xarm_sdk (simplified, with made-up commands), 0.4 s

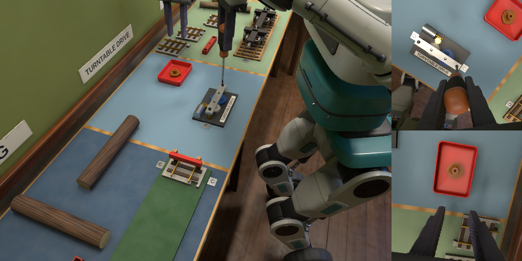R 499 -320 930, 0 0 -100, 92 -39 0, 40. L 353 -126 1001, 0 0 -100, 32 -95 0, 29. Base. Camera 450 640 1455, -1 -68 -73, -100 3 -2
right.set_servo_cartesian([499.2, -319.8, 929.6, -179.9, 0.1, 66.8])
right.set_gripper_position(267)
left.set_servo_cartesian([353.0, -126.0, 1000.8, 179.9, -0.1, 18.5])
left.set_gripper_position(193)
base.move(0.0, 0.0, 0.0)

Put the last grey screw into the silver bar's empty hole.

right.set_servo_cartesian([499.1, -319.8, 929.2, -179.9, 0.1, 66.8])
left.set_servo_cartesian([352.1, -125.8, 992.9, 179.9, 0.0, 52.3])
left.set_gripper_position(0)
base.move(0.1, 0.2, 0.0)
